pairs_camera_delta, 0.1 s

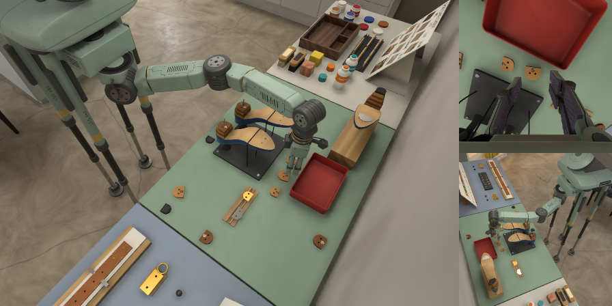R 218 35 988, -1 58 82, -15 81 -57, 52. Base. Camera 1732, 0 -58 -82

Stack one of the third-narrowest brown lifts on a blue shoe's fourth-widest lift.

position x=-3 y=+19 z=+37 rotation rx=+0.0 ry=+4.2 rz=+5.0 | base forward=+0 left=+0 turn_left=+0.0
